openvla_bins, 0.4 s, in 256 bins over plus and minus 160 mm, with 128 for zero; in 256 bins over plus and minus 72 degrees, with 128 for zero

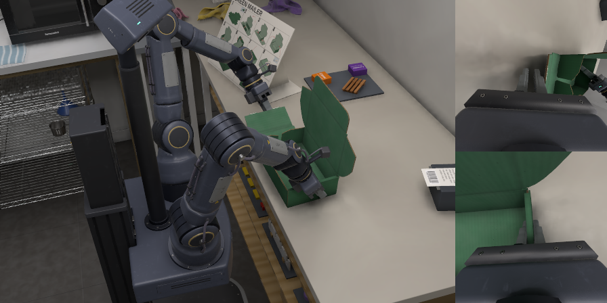R 268 117 1612, 54 48 69, 33 64 -70, 9. L 149 -113 1869, 49 87 11, 22 0 -97, 12. Base. Camera 1109, -7 -79 -60

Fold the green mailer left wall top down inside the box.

128 127 129 119 130 126 0 137 124 83 128 128 128 144 128 128 128
